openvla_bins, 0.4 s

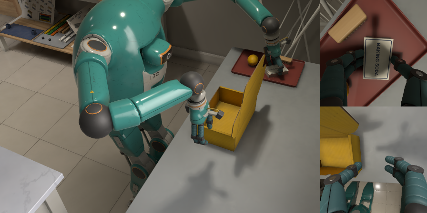R 156 90 1187, 27 67 69, -44 72 -54, 50, tips 0 -35 146, 12 33 147, -12 33 147. L 536 -184 1620, 31 66 68, 22 65 -73, 56, tips 0 45 145, 12 -28 146, -12 -28 146. Base. Camera 1835, -8 -73 -68

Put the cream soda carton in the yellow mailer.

128 128 128 128 128 128 102 128 128 128 128 128 128 128 128 128 120 112 105 129 130 131 84 128 128 128 128 128 128 128 128 128 128 128 128
